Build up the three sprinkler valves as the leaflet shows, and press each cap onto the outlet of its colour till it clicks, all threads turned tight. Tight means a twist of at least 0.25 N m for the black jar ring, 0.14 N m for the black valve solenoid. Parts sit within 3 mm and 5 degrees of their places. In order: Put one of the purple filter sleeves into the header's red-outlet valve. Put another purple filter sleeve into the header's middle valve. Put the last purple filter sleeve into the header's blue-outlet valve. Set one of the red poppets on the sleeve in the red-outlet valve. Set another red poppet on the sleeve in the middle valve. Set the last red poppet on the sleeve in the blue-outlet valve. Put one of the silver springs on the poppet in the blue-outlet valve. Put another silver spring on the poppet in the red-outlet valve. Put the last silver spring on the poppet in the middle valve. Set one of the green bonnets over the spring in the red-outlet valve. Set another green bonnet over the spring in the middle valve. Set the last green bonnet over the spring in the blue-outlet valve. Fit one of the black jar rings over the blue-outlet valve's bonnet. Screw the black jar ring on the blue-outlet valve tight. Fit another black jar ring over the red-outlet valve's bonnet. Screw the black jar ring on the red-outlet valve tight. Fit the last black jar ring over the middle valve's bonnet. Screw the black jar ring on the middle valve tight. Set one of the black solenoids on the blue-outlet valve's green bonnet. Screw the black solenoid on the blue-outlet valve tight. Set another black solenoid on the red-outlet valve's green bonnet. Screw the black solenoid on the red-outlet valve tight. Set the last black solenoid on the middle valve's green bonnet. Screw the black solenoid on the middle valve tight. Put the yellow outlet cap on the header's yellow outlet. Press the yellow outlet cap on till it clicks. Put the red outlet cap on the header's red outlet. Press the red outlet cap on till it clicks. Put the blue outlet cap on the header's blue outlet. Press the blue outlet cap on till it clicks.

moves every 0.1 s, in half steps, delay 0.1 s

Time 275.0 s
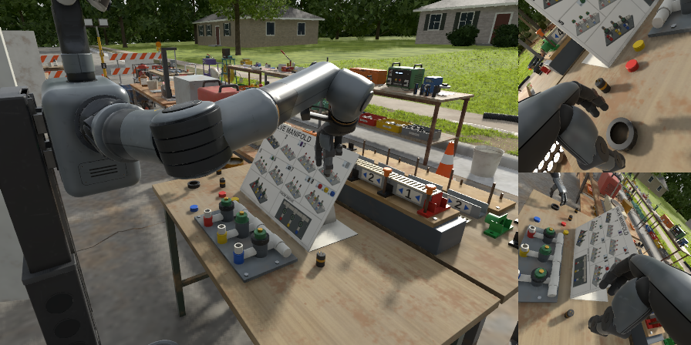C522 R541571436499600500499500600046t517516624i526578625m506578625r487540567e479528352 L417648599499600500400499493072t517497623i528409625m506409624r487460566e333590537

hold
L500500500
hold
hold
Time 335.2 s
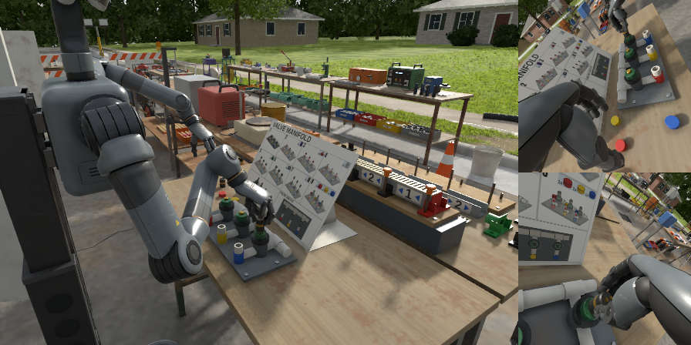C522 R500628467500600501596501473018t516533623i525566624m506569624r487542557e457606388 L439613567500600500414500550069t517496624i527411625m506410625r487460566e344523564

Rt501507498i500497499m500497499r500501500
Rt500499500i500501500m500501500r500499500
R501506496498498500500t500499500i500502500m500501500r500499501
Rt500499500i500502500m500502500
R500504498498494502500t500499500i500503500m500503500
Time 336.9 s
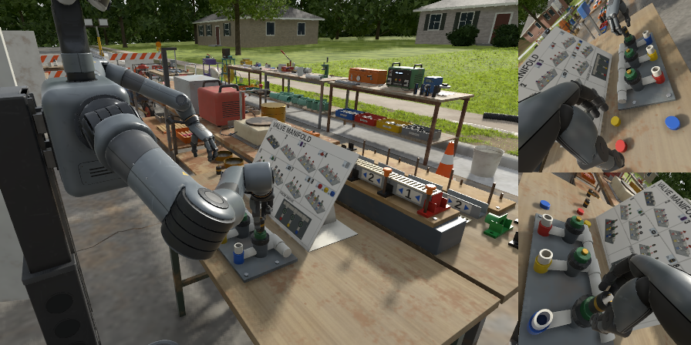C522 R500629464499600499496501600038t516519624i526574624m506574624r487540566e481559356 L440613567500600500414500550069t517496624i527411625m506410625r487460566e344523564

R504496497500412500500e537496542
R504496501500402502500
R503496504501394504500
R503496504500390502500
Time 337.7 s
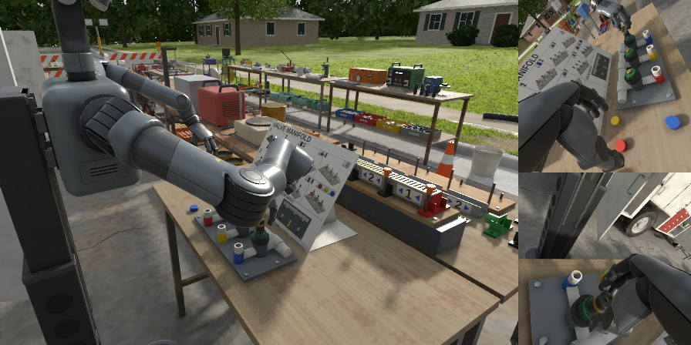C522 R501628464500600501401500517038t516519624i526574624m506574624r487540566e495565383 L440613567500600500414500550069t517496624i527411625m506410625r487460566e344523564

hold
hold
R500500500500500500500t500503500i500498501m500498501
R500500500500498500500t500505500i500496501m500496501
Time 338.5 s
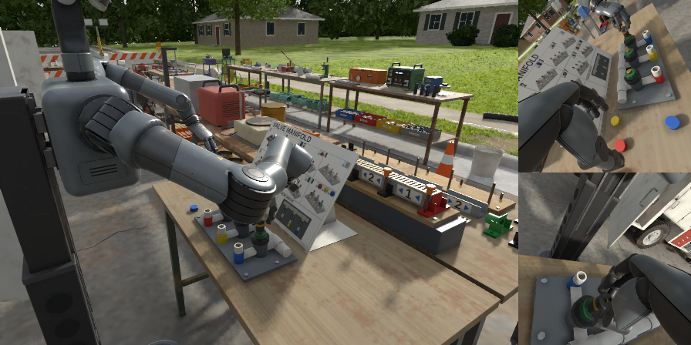C522 R501628464500600500401500512026t516526624i525567625m506570625r487540566e496565384 L440613567500600500414500550069t517496624i527411625m506410625r487460566e344523564

R502500500500502500500t500504500i500499500
R502500500500506500500t500505500i500500499
R500500500500524500500t500505500
R500502500500546500500t500505500
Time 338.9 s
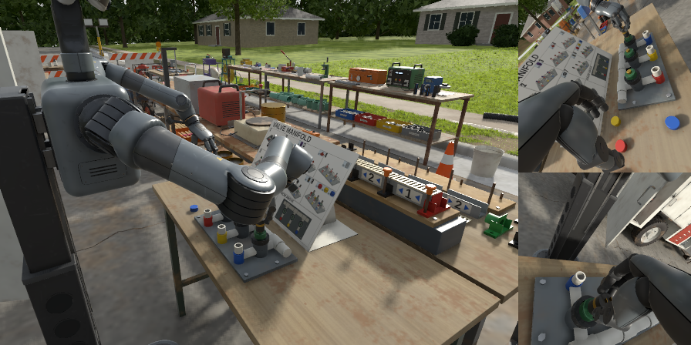C522 R501628464500600500402500521022t516531624i525567625m506572624r487540566e495565382 L440613567500600500414500550069t517496624i527411625m506410625r487460566e344523564

R498502498500574500500t501505498i500494499m500498500e478488437
R496502499502596500500t502517494i499488497m500491498r500500498
R496502499502606500500t504527488i499482494m500486495r500500497
R498502500502606500500t504530487i498482494m500486495e463462426
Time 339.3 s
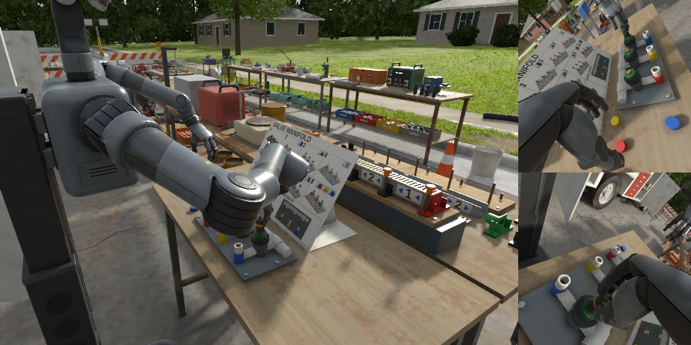C522 R500628464500600500437500577019t516533623i525566625m506570624r487540565e488561366 L440613567500600500414500550069t517496624i527411625m506410625r487460566e344523564

R500502502502600500500t505529487i498482494m500486495r500500497
R500502502502590500500r500500497e458504453
R501502504500586500500e450542463
R501504504500590500500r500500497
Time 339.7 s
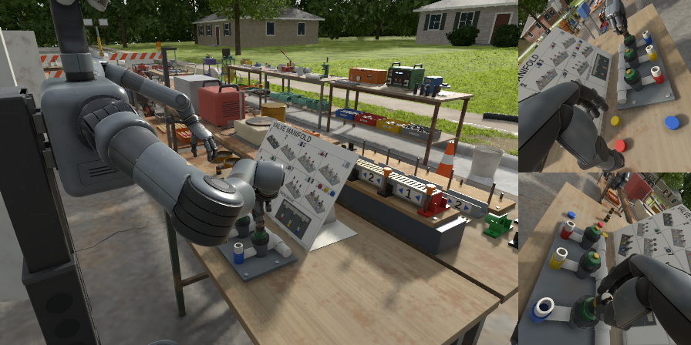C522 R499628464499600500502500600018t516533623i525566625m506570624r487540561e479561356 L439613567500600500414500550069t517496624i527411625m506410625r487460566e344523564

R503504504500592500500
R503504504500600500500
R505504503500608498500r500501498
R507504503500610498500
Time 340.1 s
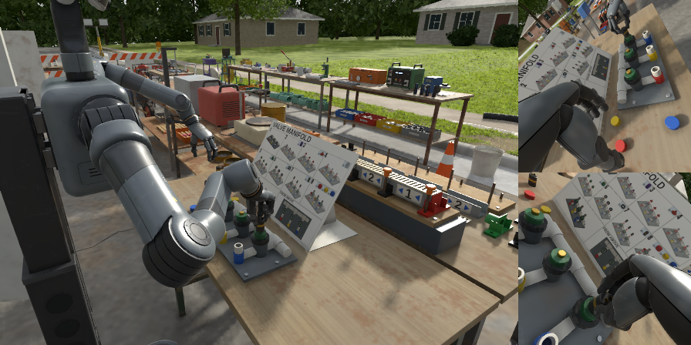C522 R499628465499600501570500572018t516533623i525566625m506569624r487540559e466583358 L439613567500600500414500550069t517496624i527411625m506410625r487460566e344523564

R507506503498610500500
R506506501498610500500r500501499
R506506501498604500500e477570612
R506506499496584501500
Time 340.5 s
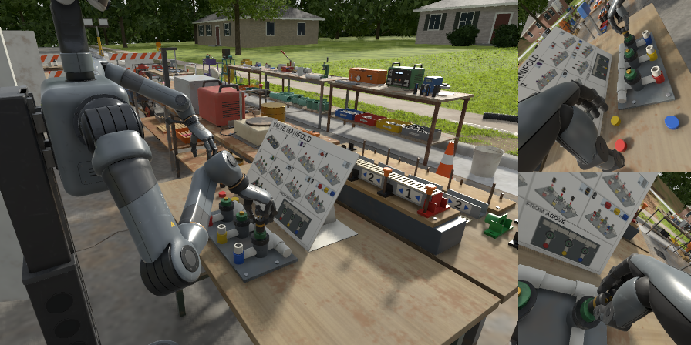C522 R499628466499600502600500508018t516532623i525565624m506569624r487542558e459599373 L439613567500600500414500550069t517496624i527411625m506410625r487460566e344523564

R504506497496558501500r500501499
R502506498496530501500
R501506496496510503500
hold
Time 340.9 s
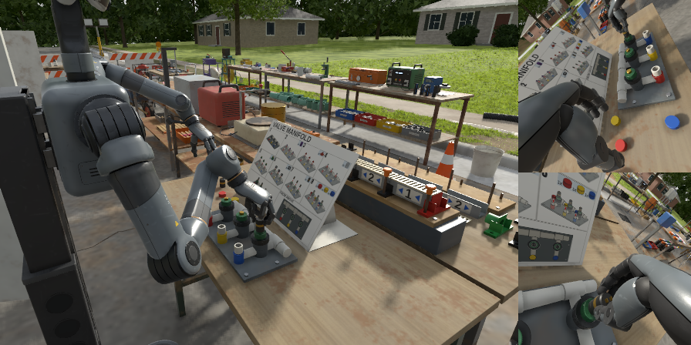C522 R500628467500600501596500472018t516532623i525565624m506569624r486543557e456606388 L439613567500600500414500550069t517496624i527411625m506410625r487460566e344523564

hold
Rt503522492i499488497m500491497
R501506496498498500500t501506498i500497499m500497499
Rt500499500i500501500m500501500
Rt500499500
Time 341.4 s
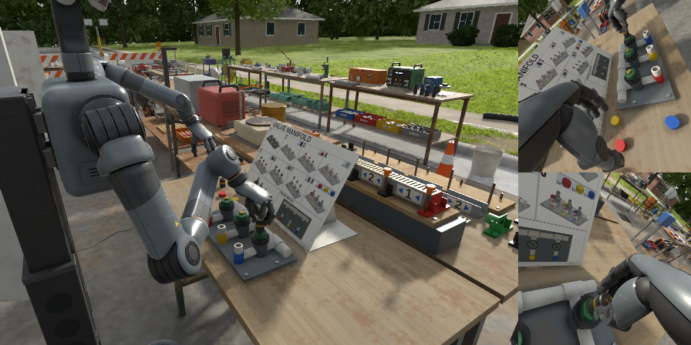C522 R500628467500600502596500472020t516530623i525565624m506569624r486543557e456606388 L439613567500600500414500550069t517496624i527411625m506410625r487460566e344523564

R501506496498498502500t500499500i500502500m500502500
R499504496498494502500t500499500i500503500m500503500
R498502498498476502500t500493500i501507500m500507500r500499502
R498502498498454500500t500490500i501507500r500499505
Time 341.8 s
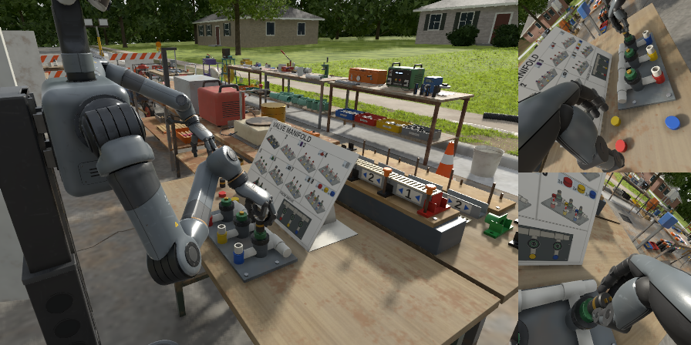C522 R500629466499600501598501480028t516527623i526569625m506573624r486542557e457605386 L440613567500600500414500550069t517496624i527411625m506410625r487460566e344523564

R499500496498426500500i500505500m500503501r500499505e525458418
R499500496500404502500t500496500m500499501r500499505
R497500496500394502500r500499505
R497498496500392500500t500501500m500498500r500499505e537404405
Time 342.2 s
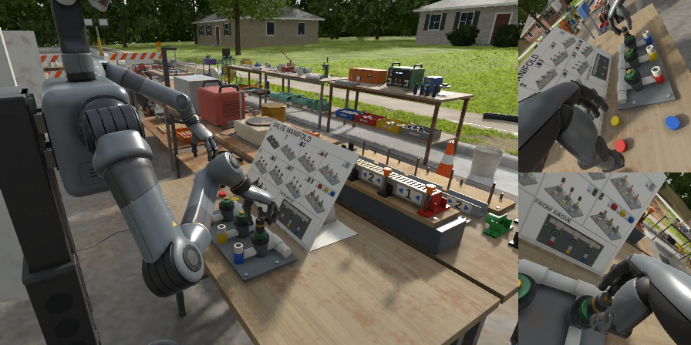C522 R500629465499600500589501545039t516519624i526574625m506575625r487541563e462593366 L440613567500600500414500550069t517496624i527411625m506410625r487460566e344523564

R499498496502390500500
R499498496502392502500
R502498498500400502500
R504498497500406502500
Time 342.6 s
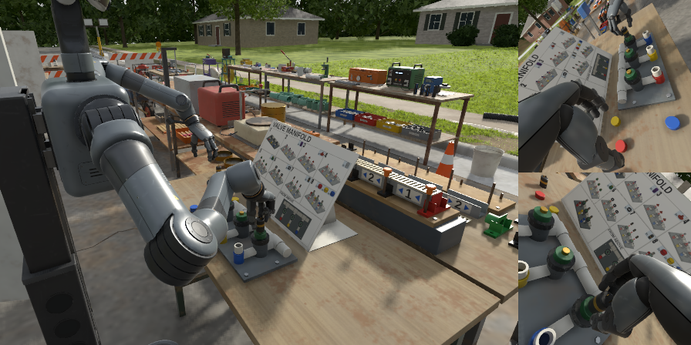C522 R499629465499600499538501592038t516520623i526574625m506574625r487540567e471575355 L440613567500600500414500550069t517496624i527411625m506410625r487460566e344523564

R506498497500410502500
R506496497502410502500e547458532
R506496499500408502500
R502496502500400502500
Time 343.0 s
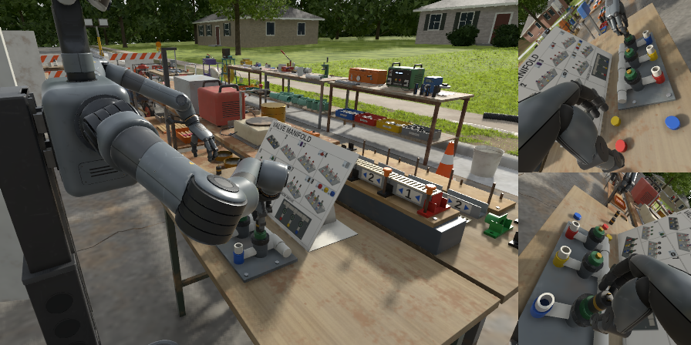C522 R500629464500600499463501593038t516520623i526574625m506574625r487540567e485559361 L440613567500600500414500550069t517496624i527411625m506410625r487460566e344523564

R500496502500394502500
R502498502500392502500
R503498504500396502500
R501496504498416500500
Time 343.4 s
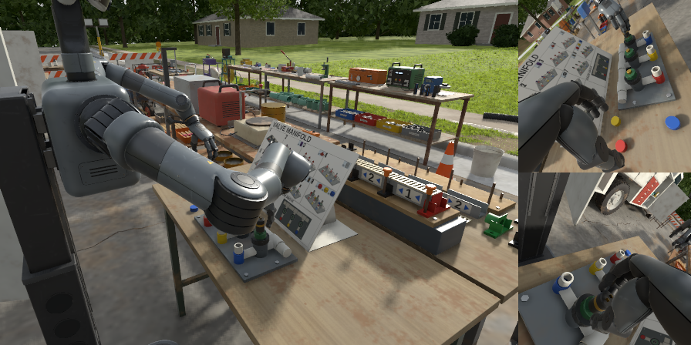C522 R501628464500600501408500539038t516520623i526574625m506574625r487540567e493565377 L440613567500600500414500550069t517496624i527411625m506410625r487460566e344523564

R500496502498442500500
R500498500498470500500
hold
R500500500500500500500
